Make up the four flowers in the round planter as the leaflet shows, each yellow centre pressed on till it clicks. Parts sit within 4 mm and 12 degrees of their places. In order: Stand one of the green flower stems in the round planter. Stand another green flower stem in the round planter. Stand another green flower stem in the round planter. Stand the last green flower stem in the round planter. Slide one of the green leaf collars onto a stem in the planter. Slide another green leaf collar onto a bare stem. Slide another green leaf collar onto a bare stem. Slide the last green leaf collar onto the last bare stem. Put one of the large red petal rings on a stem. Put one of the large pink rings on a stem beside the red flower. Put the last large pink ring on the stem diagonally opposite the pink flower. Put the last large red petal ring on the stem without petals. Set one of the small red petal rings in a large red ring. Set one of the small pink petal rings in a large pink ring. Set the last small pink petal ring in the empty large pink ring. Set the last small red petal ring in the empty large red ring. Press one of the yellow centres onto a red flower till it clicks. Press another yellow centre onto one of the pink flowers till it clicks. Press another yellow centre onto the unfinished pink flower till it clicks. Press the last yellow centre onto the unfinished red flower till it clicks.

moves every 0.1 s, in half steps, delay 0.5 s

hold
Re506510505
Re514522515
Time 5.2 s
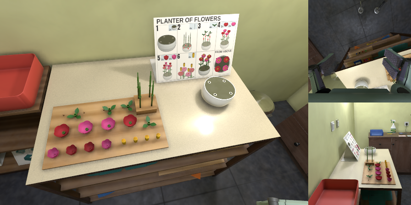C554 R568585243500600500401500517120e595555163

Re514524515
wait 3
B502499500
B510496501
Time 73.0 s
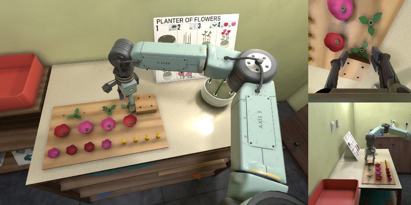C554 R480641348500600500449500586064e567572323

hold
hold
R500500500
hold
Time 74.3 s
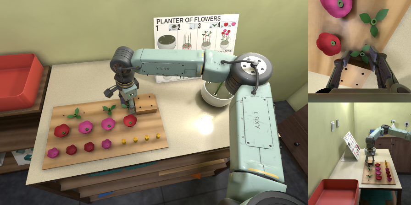C554 R480648348500600500447500585052e566575324

R516410505500492500500
R527400510499488498500
R540402513499488498500
R553404518499488498500
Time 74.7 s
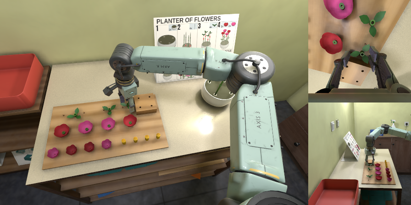C554 R480644348500600500447500585052e567574324

R567416520499488498500
R577426523500488500500
R586438528500488500500
R591450529499490498500
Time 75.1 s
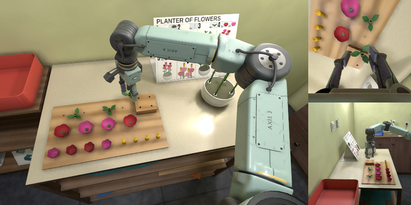C554 R484625349500600500441500581052e569566321

R597458530499490498500
R597464527499488498500
R602468526499488498500
R604472522500488500500
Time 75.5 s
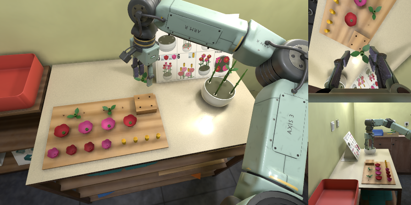C554 R498608354499600501435499576052e578559315

R606476518502488499500
R608478517500490497500
R607482513499490498500
R607486510500488500500
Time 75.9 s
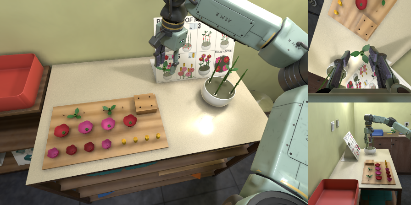C554 R519599360499600500428500570052e589558310

R610490508500488500500
R612492504500488497500
R612496499500488497500
R610498498500488500500
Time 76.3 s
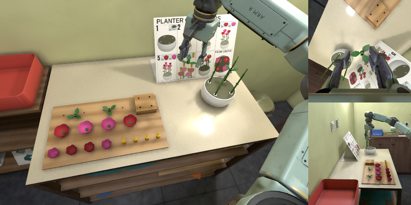C554 R541594364500600500423500564052e600559303

R608500497500490500500
R602500496499490498500e524490462
R590500498500488497500e516474461
R573498498502488499500
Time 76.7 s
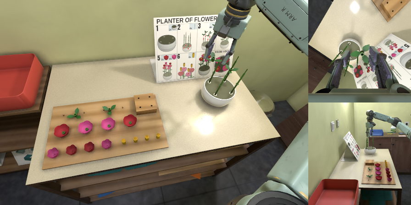C554 R565591365500600500418500557052e610561295

R549500499500492500500
R530502500500496500500
R514502499
hold
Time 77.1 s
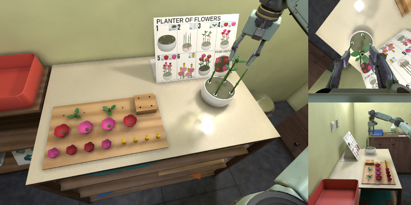C554 R587591365500600499413500550052e617562287

hold
hold
hold
R500500500500498500500
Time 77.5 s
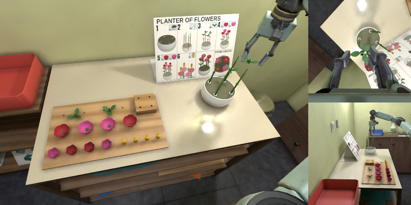C554 R596592365500600500411500545052e619560283

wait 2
R500506490510500500500
R500512480517500500500
R501516477520500500500
R500520483514500502500
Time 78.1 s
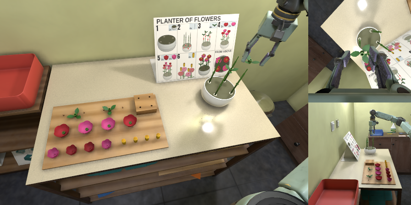C554 R596591365500600500410500544052e619560282

R498528491508500501500
R500528497
R502526499
R502520499
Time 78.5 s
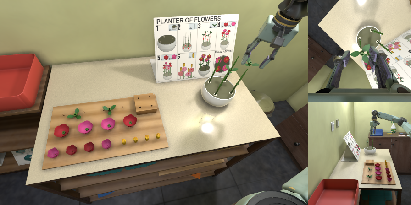C554 R597593362500600508410497544052e623562278

R499516498
R499512498
R500510497
R502508499
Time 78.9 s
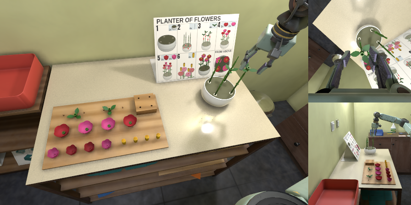C554 R596598360500599514410494544052e627565272

R500506500
hold
hold
hold
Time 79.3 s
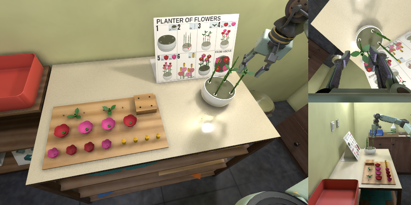C554 R596602360500599514410494544052e628567271

R500504503490500500500
R499512506483500500500
R500524507480500500500
R501536504483500498500
R500546503490500500500
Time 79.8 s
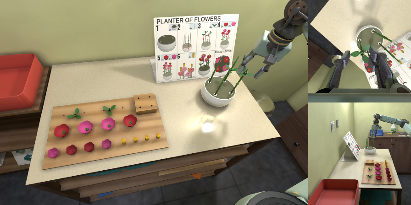C554 R596603360500599514410494544052e628568271

R501550502497500500500
R500544500
R500530500
R500516500
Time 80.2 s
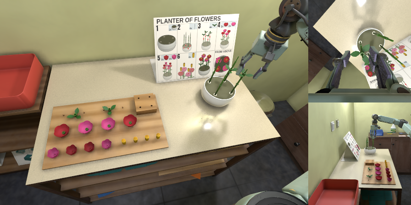C554 R596605361500600504410498544052e626568276

hold
hold
hold
hold
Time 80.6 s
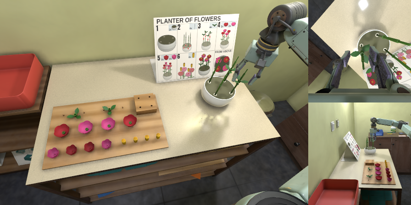C554 R597615361500600499410500544052e626572278

hold
hold
hold
R502500499500500500511
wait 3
R500494500
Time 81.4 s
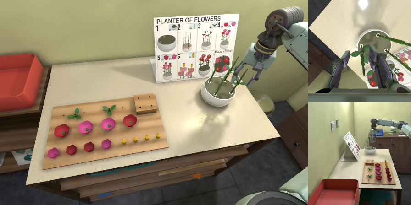C554 R597617361500600500410500544052e626573278

R500482500
R498460501
R498434501
R492418499
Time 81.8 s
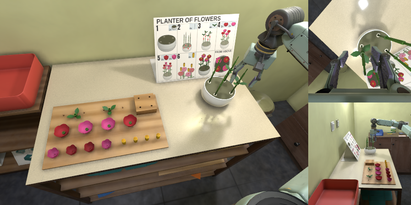C554 R597617361500600500410500544063e626573278

R478416497
R451430494500498500500
R424456492
R403480487500498500500
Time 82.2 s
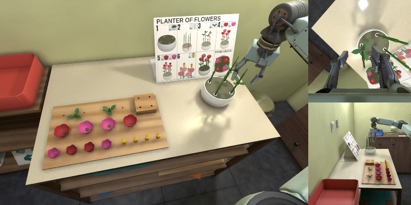C554 R597611361500600499410500544063e626571278

R393498487500496500500
R390512487
R390520487500498500500
R389526485500498500500
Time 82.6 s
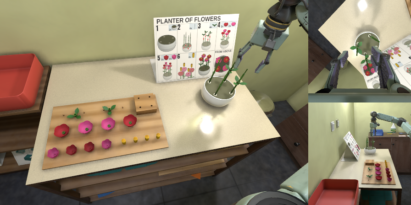C554 R590595360500600500410500544063e622563280

R389528485500496503500e469494535
R392530485500496503500
R392534485
R395534486500498500500
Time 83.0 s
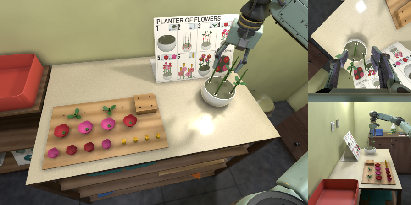C554 R567595357501600500409500542063e617560285

R395536486
R393538487501496502500
R393540487
R396540488500496503500
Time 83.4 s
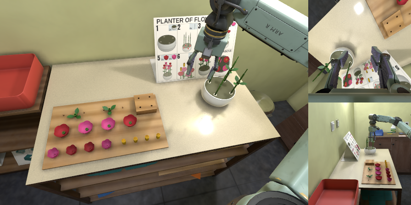C554 R544602354501600500408501540063e610558293

R398540486
R398538486501498502500
R395540486501498502500
R396540488500496500500
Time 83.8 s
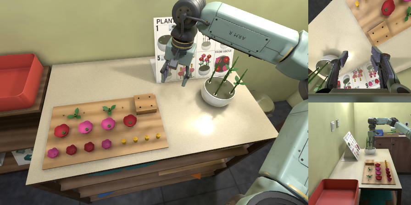C554 R522609351501600500407501538063e600559303

R395540486
R395540486501498502500
R399540488501498502500
R401542491501496502500
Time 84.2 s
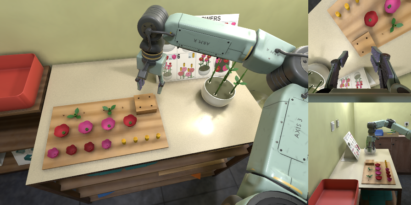C554 R500618348500600500407500536063e585561313

R404546492
R418548496501498502500
R441544501501498502500
R468536507501496502500
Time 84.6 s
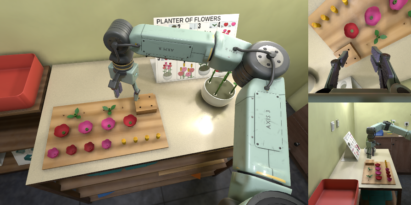C554 R478627345501600500406501534063e567565321

R489528508
R500518507
hold
hold
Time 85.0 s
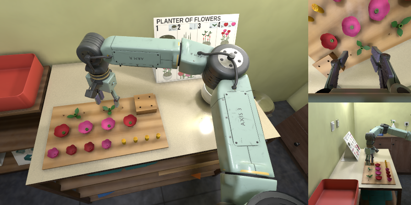C554 R459636343501600500406501533063e549570325

hold
R501506502500500500486
R501514502
R500524500500502500500
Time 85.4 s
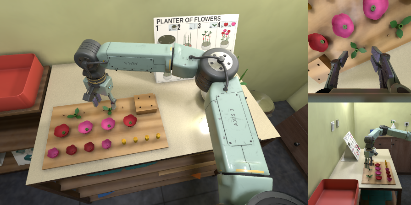C554 R457641344501600500405501531063e544574326

R500530500
R500526500
R498516501
R498506501
hold
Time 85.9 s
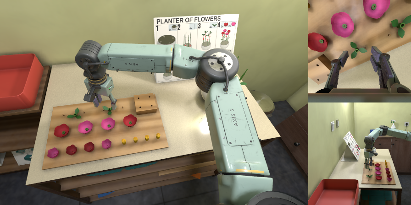C554 R457643345500600500405500531060e545575326

hold
hold
hold
R500500500500502500481
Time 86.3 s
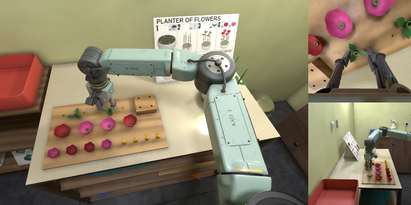C554 R457648345500600500405500532049e545577326

hold
hold
hold
hold
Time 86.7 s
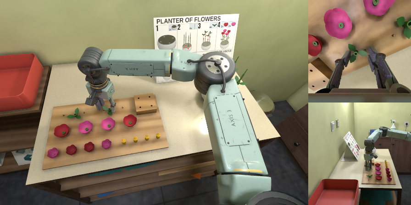C554 R457648345500600500405500532049e545577326

hold
R500498500
R502488499500500500495
R508472501
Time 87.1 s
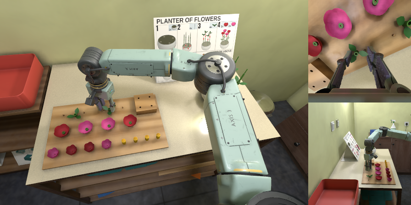C554 R457648345500600500406500533038e545577326

R526454508
R548444517
R568438522498502501500
R583436525
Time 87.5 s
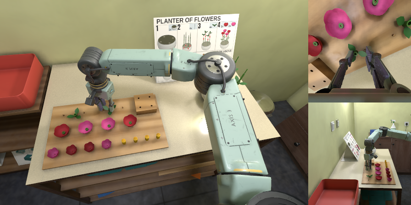C554 R457648345500600500406500533034e544577326

R592438526499504498500
R593440528e572464476
R590444528499502498500
R594444530500504500500
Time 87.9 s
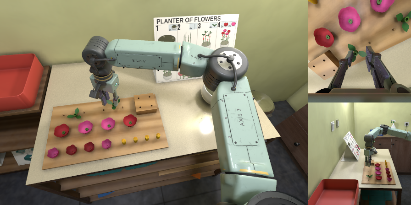C554 R464638347500600500406500533034e550573325

R593446528
R593444528
R593444528499502498500
R593446528499504498500
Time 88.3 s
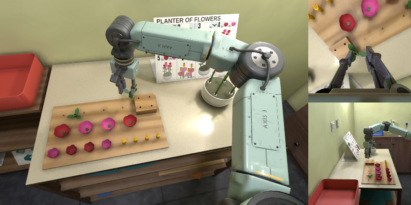C554 R483625353500600500406500535034e565566322

R594446530
R594450530499502498500
R598452532502504499500
R600458530502504499500
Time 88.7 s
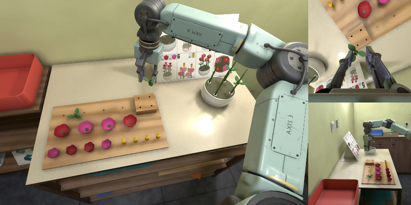C554 R502613359499600500407499536034e580561316

R600464530
R603468531499502498500
R603474531499504498500
R605478531
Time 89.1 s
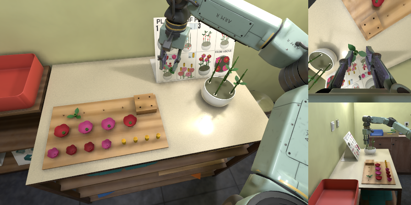C554 R522602365499600500408500538034e590558309

R604486532502502499500
R597492530502502499500
R583496525502504499500
R567498520
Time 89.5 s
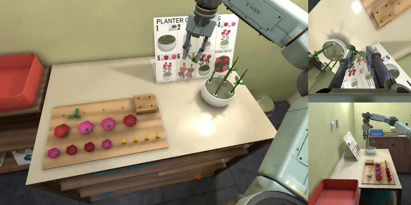C554 R544594372500600500409500540034e597557304

R545500514500502497500
R527500510499502498500
R511500504
hold
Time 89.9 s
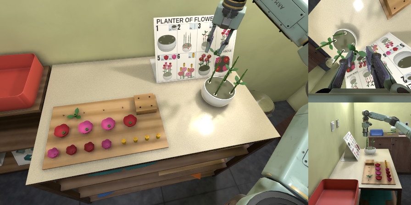C554 R565591379499600500409499542034e601557301

hold
hold
hold
hold
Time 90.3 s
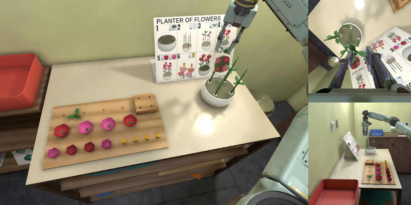C554 R573591381500600500410500544034e602558300

R492506493509500496500e516490481
R486512488517500490500
R485516486517500490500
R490522490512500493500
R494528495506500498500
R498530497
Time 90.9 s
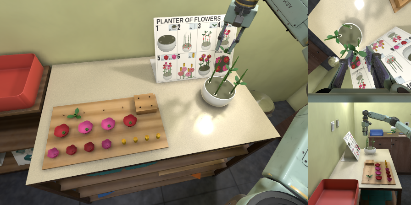C554 R573591381500600500410500544034e602558301

R499524498
R500520500
R502514499
R500512497
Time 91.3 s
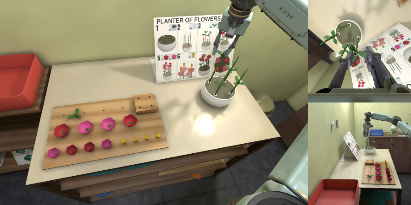C554 R571596379507599512410501544034e607556295

R500510497
R500510497
R502506499
hold
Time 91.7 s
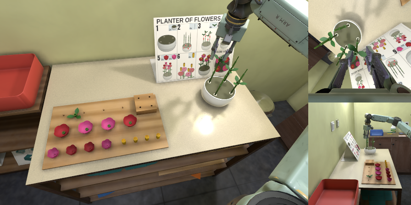C554 R571600379507599512410501544034e609559294

hold
hold
R498506504493500500500
R498514507483500500500
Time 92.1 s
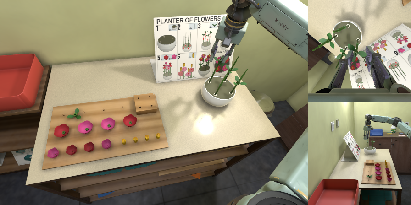C554 R571602378507599512410501544034e610560294

R498526507480500500500
R499536506484500499500
R500546503493500500500
R500552503
R500544500
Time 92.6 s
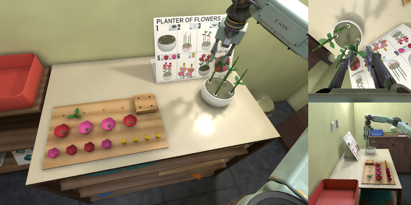C554 R571603378506599510410501544034e610560295

R500530500
R502516499
hold
hold
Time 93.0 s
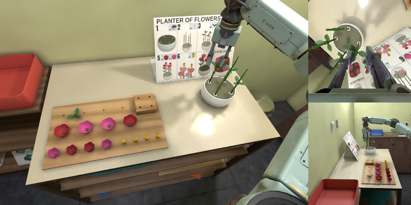C554 R570610379506600499410506543034e606564300

hold
R498500501498500501515
hold
hold
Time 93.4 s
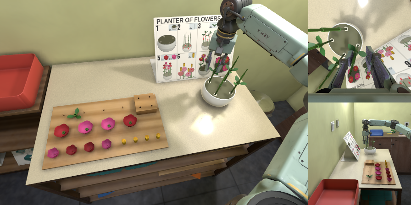C554 R570617380506600499410506543034e607567300

hold
hold
hold
R500494500502500503500
R500482500504500509500
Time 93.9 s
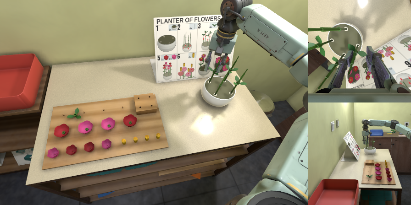C554 R570617380506600498410506543040e607567300

R500460500503500510500
R500434500
R500420500
R499418498
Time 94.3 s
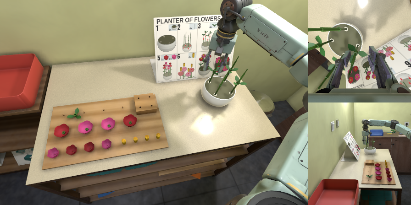C554 R570617380506600498410506543049e607567300

R493434498500498500500
R479452496500496500500
R456470488500492500500
R429486478500488500500
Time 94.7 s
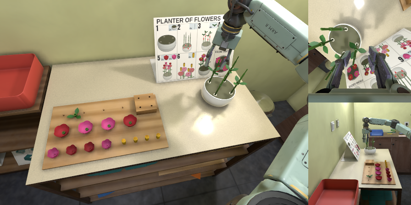C554 R570609380500600500410500544049e608565299

R407498469500484500500
R396506468500484500500
R393514467498484501500
R392518465498482501500
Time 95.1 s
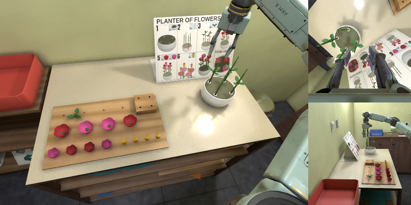C554 R569595379500600500409500542049e604558299

R395522466498482501500
R393522467500482500500
R393526467500482500500e457498527
R395530466500484500500
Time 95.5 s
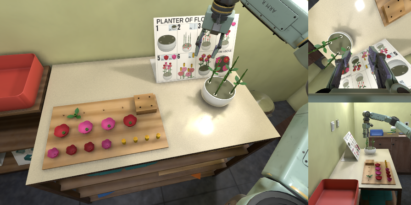C554 R551594373500600501406500533049e601557301

R395532466498484501500
R399532468500484503500
R396534468500482503500
R397536469500482500500
